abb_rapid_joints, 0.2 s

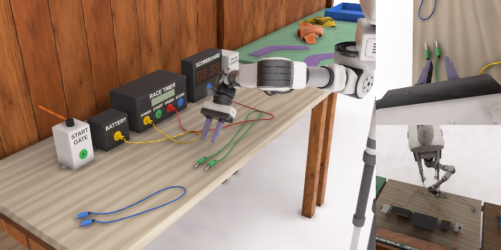R joints -54 107 105 124 112 101 -141, 690 111 70, 22 64 -73, 95 -32 1, 30. Torso joints 586. Base. Camera 400 1401 781, 24 -86 -45, -97 -25 -4
MoveAbsJ [-53.9,107.4,105.4,123.6,111.5,100.6,-140.7], vmax, fine, tool0;
g_MoveTo 30.1;
Set_torso [586.3];
Set_base [0.0,0.0,0.0];

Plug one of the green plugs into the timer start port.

MoveAbsJ [-55.0,106.5,107.4,122.7,113.9,98.8,-139.6], vmax, fine, tool0;
